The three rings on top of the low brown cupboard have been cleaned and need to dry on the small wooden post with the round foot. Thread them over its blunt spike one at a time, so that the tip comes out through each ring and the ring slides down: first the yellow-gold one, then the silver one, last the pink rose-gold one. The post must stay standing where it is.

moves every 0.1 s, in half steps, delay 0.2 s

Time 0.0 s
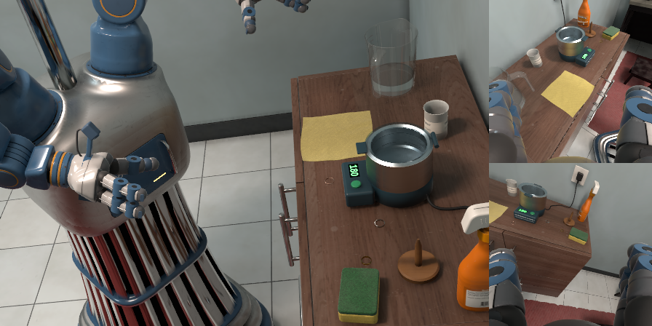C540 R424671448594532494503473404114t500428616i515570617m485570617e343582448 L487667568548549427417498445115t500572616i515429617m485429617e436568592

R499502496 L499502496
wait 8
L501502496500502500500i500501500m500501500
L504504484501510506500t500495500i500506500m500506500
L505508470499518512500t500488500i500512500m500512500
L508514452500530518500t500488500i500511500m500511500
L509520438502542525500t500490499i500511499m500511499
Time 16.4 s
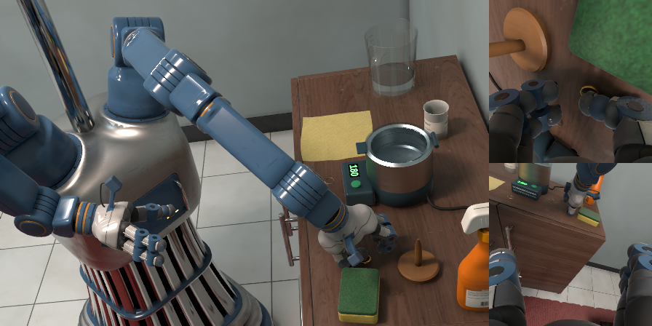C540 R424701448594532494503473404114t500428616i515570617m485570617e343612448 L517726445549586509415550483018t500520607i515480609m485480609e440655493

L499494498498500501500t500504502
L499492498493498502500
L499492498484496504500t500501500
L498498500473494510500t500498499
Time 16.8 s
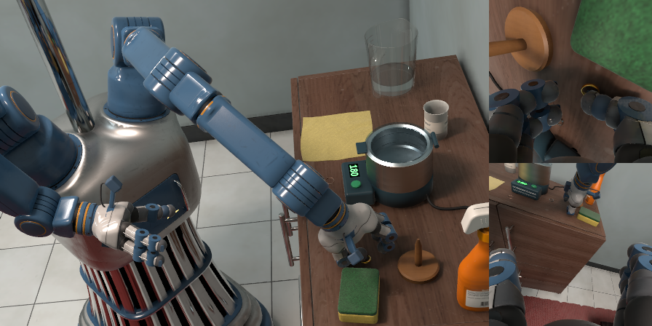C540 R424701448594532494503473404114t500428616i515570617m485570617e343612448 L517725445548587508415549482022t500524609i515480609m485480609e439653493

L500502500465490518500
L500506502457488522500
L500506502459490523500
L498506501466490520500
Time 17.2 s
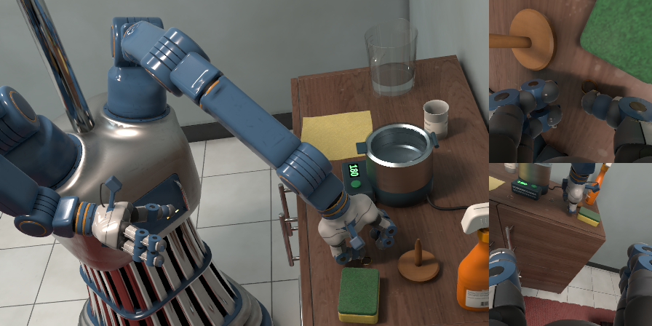C540 R424701448594532494503473404114t500428616i515570617m485570617e343612448 L516724446540591491412535467020t500522608i515480609m485480609e444642499

L498504500473492516500
L499504498483496512500
L500504498490498506500
hold
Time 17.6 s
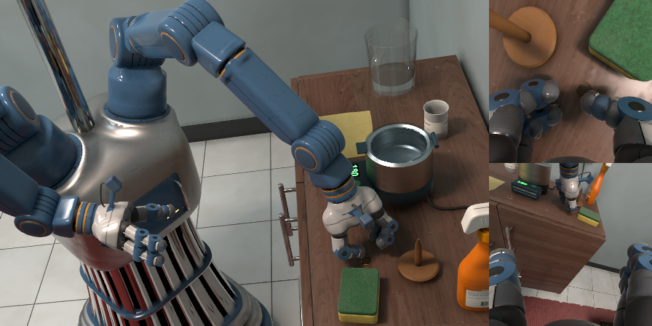C540 R424701448594532494503473404114t500428616i515570617m485570617e343612448 L516725446529591470412514455020t500522608i515480609m485480609e451636507

hold
hold
L501504496501500502500
L504506493
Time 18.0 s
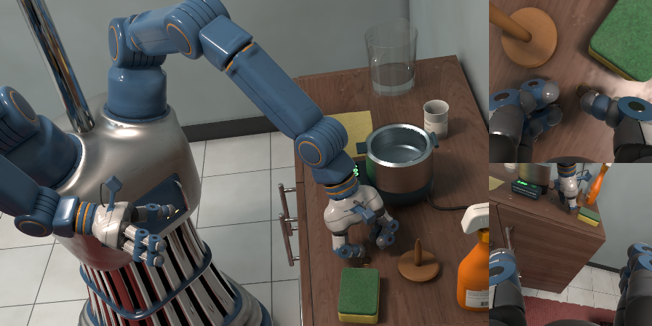C540 R424701448594532494503473404114t500428616i515570617m485570617e343612448 L516725446528591468412511454020t500522608i515480609m485480609e452636508

L506508491
L508510494
L507512496
L503512497
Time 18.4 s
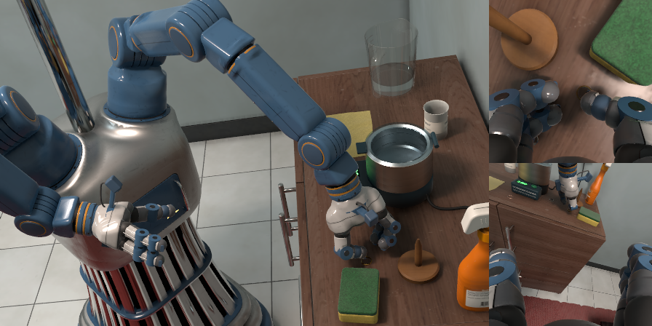C540 R424701448594532494503473404114t500428616i515570617m485570617e343612448 L517726445527591469412510455020t500522608i515480609m485480609e453638507

L501510496
L501510496
L500512498
L499512498
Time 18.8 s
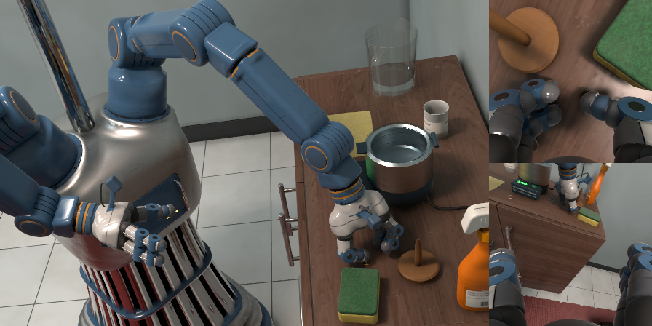C540 R424701448594532494503473404114t500428616i515570617m485570617e343612448 L518728445527591469412510455020t500522608i515480609m485480609e454640507

L499514498
L499518498
L500504498
hold
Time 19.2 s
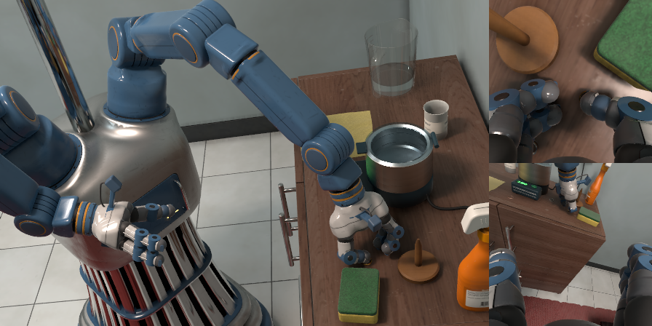C540 R424701448594532494503473404114t500428616i515570617m485570617e343612448 L518728445527591468412510454019t500521607i515480609m485480609e454641507

Lm499500501
hold
L499504498
hold
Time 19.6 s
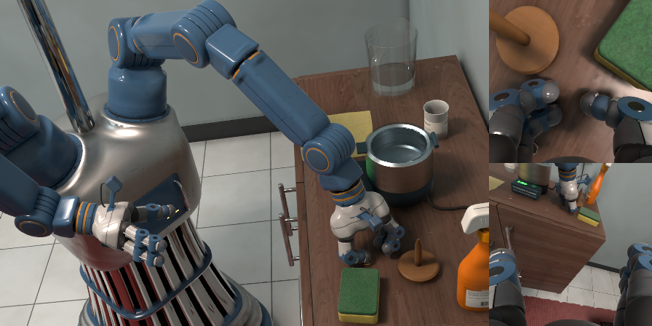C540 R424701448594532494503473404114t500428616i515570617m485570617e343612448 L518728445527591468412510455019t500521608i515480609m485480609e454640507

L496504499
L491504502500498500500
L484506504498498500500
L477506509
L472506512
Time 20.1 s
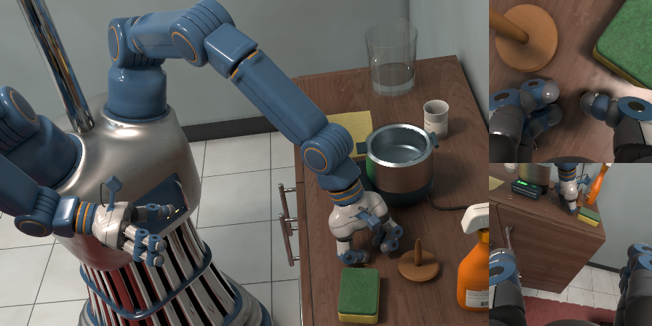C540 R424701448594532494503473404114t500428616i515570617m485570617e343612448 L517728446527591468412510454019t500521608i515480609m485480609e453638507

L470506511
L473506510
L478506507
L484502504m498500500
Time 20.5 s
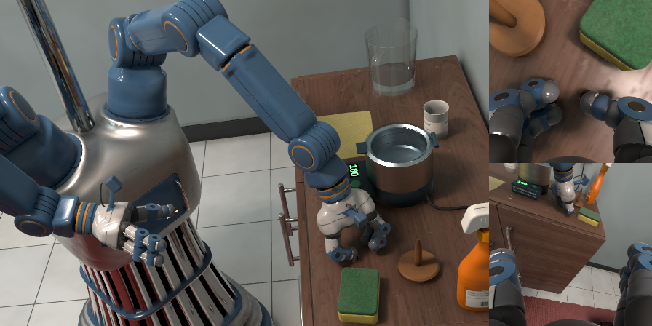C540 R424701448594532494503473404114t500428616i515570617m485570617e343612448 L511728448527591468412510454019t500521608i515480609m486480609e450633508

L494496501
L499492498503498503500m498500500
L497492495513490515500m500500501
L493498496520482526500m501500500
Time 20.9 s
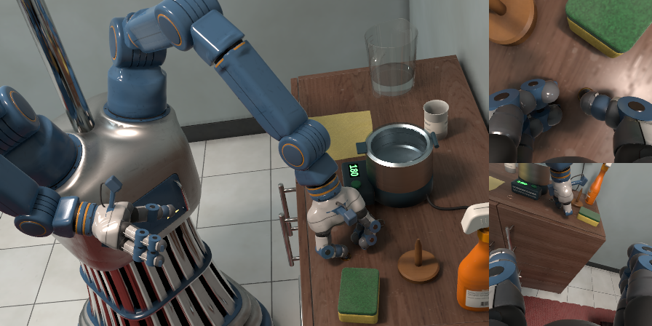C540 R424701448594532494503473404114t500428616i515570617m485570617e343612448 L509727450527591468412510454019t500521608i515480609m484480609e449631508

L491502494523480530500
L493502494525480531500
L493502496525480531500
L492502498520484526500
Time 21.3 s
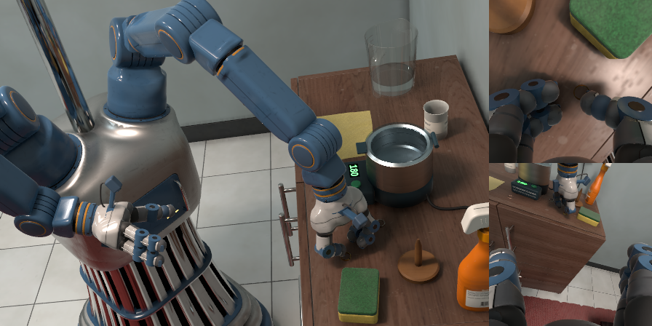C540 R424701448594532494503473404114t500428616i515570617m485570617e343612448 L507726449511598485418501443019t500522608i515480609m485480610e450642503

L497502497511492515500
L499502498
hold
hold
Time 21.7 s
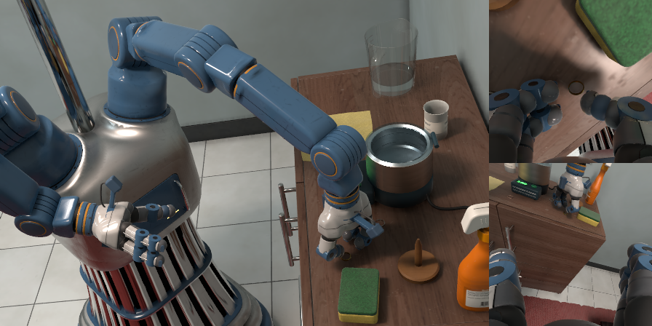C540 R424701448594532494503473404114t500428616i515570617m485570617e343612448 L506726449497600497424496435019t500522608i515480609m485480609e454652502

L499504498
L497508497502500500500
L495510497
L495512497
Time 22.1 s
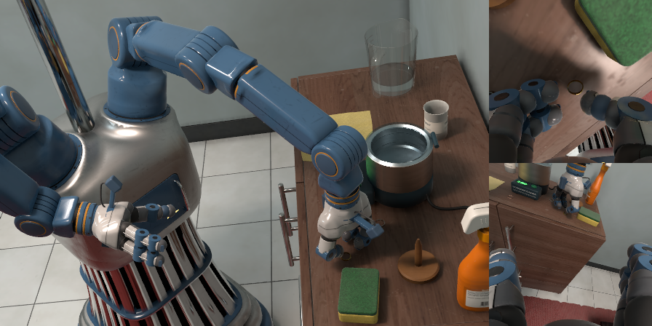C540 R424701448594532494503473404114t500428616i515570617m485570617e343612448 L506726449497600497424496435019t500522608i515480609m485480609e454652502

L495514497
L496514499
L499512498
L499512498
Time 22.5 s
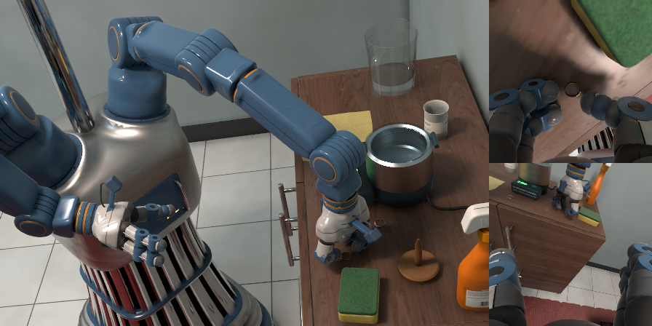C540 R424701448594532494503473404114t500428616i515570617m485570617e343612448 L505729449497600498424496435019t500522608i515480609m485480609e454653502

L500512498
L500502498
hold
hold
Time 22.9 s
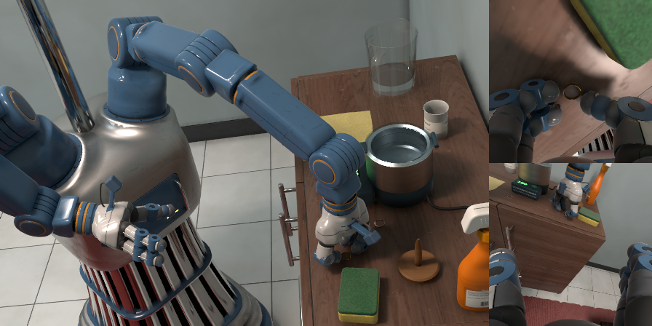C540 R424701448594532494503473404114t500428616i515570617m485570617e343612448 L505729449497600498424496435019t500521608i515480609m485480609e454653502

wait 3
Lt500498500i500501500m500502500
Lt500495500i500505500m500505500
hold
Lt500495500i500505500m500505500
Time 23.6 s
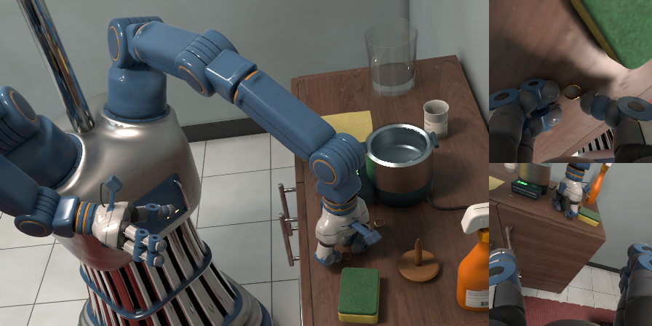C540 R424701448594532494503473404114t500428616i515570617m485570617e343612448 L505729449497600498424496435017t500520608i515481609m485481609e454653502

Lt500495500i500505500m500506501
Lt500495500i500506502m500506503
Lt500499500i500502501m500507502
L500508498i500500499m500507500
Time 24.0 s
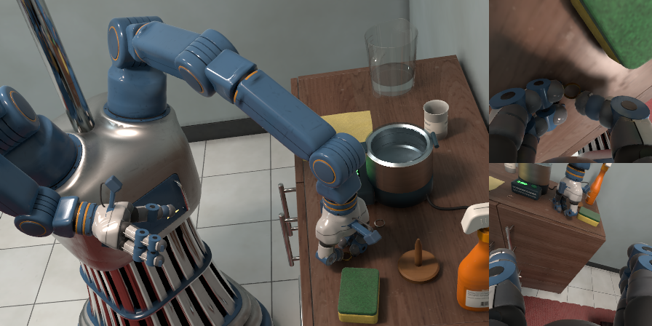C540 R424701448594532494503473404114t500428616i515570617m485570617e343612448 L505729449497600498424496435007t500515609i515485611m485487611e454653502

Lt500497498i500504497m500501498
L499510498t500495497i500505497m500499498
L499512498m500499498
Lm500500499
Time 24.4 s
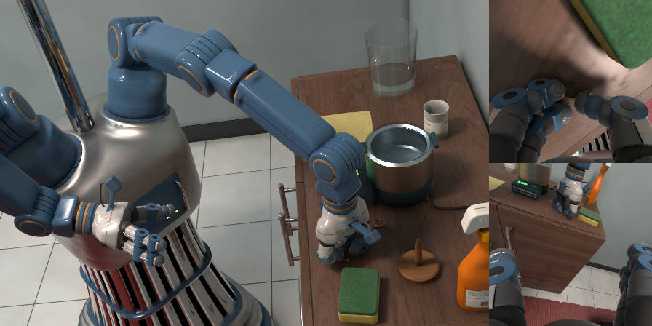C540 R424701448594532494503473404114t500428616i515570617m485570617e343612448 L505729449497600497424496435005t500515609i515485611m485491610e454653502

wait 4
L499514498
hold
hold
L500498498
L499488498
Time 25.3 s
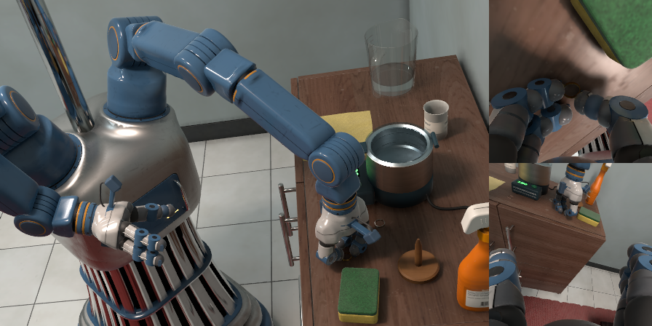C540 R424701448594532494503473404114t500428616i515570617m485570617e343612448 L505729449497600497424496435005t500515609i515485611m485491609e454653502

L499478496
L503468497499500498500
L519458490494498492500
L539452483487496486500
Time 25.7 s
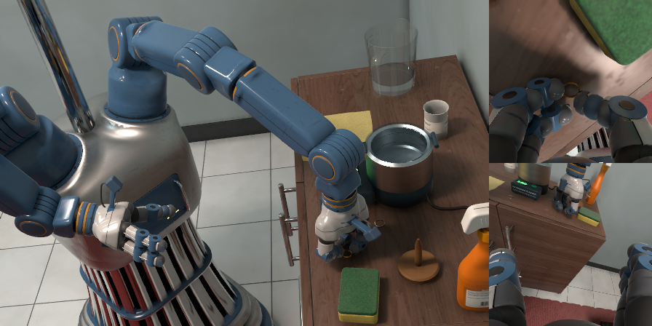C540 R424701448594532494503473404114t500428616i515570617m485570617e343612448 L505725449497600497424496435004t500514608i516484612m485491609e453650502

L560450474481496479500
L574452469474494471500
L580456466470492470500
L580458466470494470500
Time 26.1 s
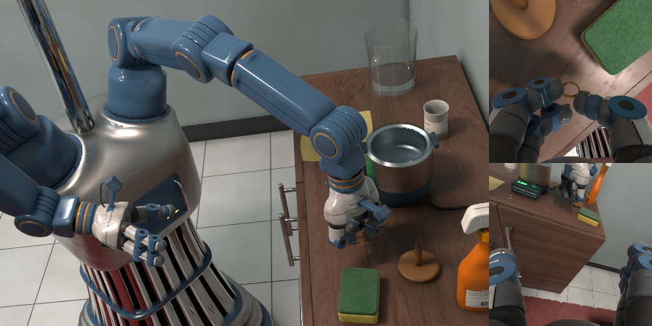C540 R424701448594532494503473404114t500428616i515570617m485570617e343612448 L515714445510598486425498434004t500514608i516484612m485491609e454645505

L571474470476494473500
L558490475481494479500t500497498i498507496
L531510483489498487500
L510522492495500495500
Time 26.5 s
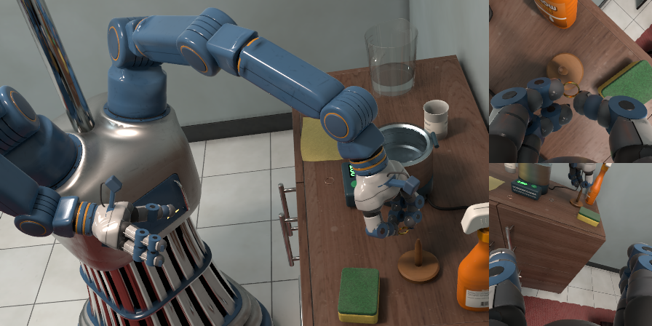C540 R424701448594532494503473404114t500428616i515570617m485570617e343612448 L531706439531589468428500430004t500514608i516484612m485491609e457647506

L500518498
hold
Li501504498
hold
